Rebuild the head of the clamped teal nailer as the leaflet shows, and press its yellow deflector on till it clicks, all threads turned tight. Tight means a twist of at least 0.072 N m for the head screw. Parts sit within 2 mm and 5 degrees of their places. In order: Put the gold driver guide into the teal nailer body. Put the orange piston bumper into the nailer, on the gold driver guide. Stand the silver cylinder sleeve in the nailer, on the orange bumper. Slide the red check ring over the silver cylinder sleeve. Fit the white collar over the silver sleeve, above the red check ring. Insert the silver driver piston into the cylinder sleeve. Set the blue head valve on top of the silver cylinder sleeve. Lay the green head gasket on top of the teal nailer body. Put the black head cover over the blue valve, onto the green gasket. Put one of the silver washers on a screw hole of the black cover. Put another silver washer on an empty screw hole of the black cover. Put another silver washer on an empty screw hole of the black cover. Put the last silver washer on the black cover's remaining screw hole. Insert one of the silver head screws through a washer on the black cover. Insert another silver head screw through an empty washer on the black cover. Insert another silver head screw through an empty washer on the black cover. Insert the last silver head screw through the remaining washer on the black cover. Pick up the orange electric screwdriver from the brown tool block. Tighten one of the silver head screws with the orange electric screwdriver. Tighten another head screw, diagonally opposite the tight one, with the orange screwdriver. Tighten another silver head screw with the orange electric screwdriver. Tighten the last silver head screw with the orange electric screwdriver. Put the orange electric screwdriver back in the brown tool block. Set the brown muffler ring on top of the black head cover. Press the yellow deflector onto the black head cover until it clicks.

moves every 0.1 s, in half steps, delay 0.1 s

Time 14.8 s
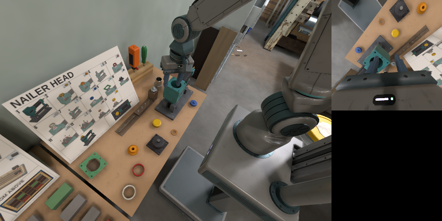C553 R521612359500600500404500471046e569490319

R444548413500502500500
R446552415500504500500
R446554417
R446558417
R446558419498502500500
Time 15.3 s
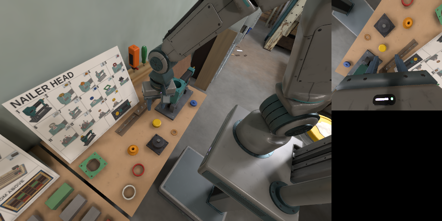C553 R507625337500600501404501473046e554497310

R448562421498504500500
R450564423500504502500
R452568425
R457568433500502502500
R463568443
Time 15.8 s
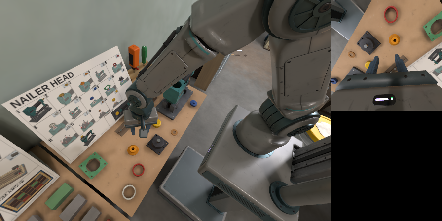C553 R494642318500600501403500476046e540510301

R473564459498502500500
R483556472498502500500
R490542488
R496530496500502502500
R500516498
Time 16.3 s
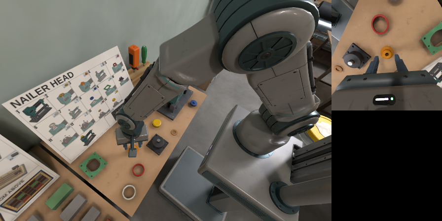C553 R490655312500600500403500477046e531520298

hold
hold
hold
R500506502
R500514500
R500518500
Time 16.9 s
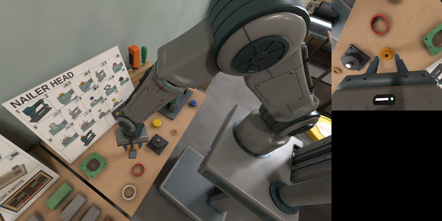C553 R490656312500600500403500478046e531520298

R500518500
R500516500
R500516500
R500512500
hold
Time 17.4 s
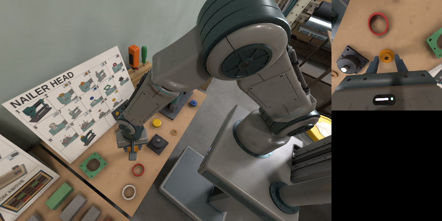C553 R490661311500600500403500478046e528523299

R500502502
R500500500500500500480
R500500500
hold
R500500502500500500495
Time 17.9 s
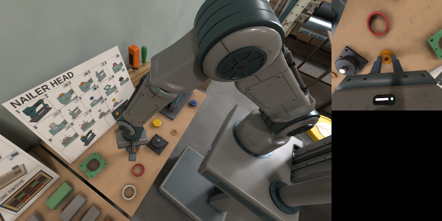C553 R490662312500600500403500478029e528524299

hold
R500500500500500500495
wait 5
R502482500
R502464502
R504440506
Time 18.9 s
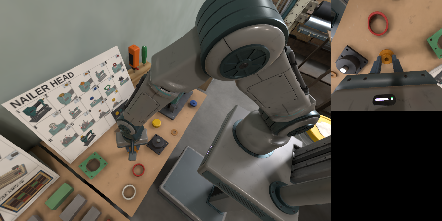C553 R490658312500600500403500478029e530522298

R508426514
R517414528
R529412541
R537414555
R541422563
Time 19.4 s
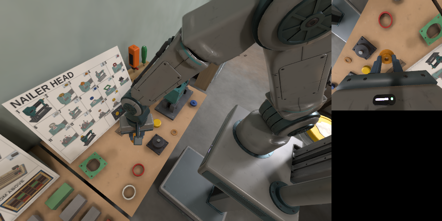C553 R495638320499600500403499478029e543506302

R547430569
R548434575
R550440577
R552444579
R552448581
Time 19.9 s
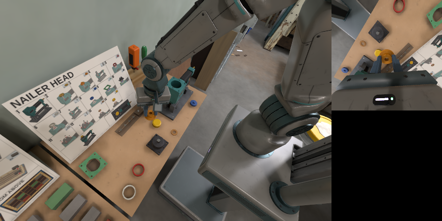C553 R508621338499600500403499478029e558495311

R554448581
R554452583
R554454583
R556460585e538486521
R554466585
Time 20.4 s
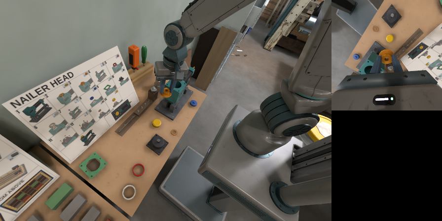C553 R522609359500600500403499478029e571489319

R552482579
R546496573
R533520551
R517534528
R506536510
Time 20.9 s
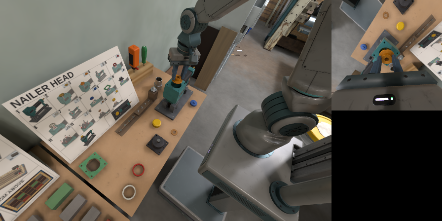C553 R532610374500600499403500478029e570490324

R502526504
R502514500
hold
R500500500
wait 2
R500502500
R500506500
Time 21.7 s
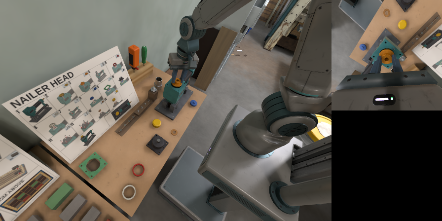C553 R532614375500600500403500478029e568491326

R500510500
R498510500
R498510500
R500508500
R502508500
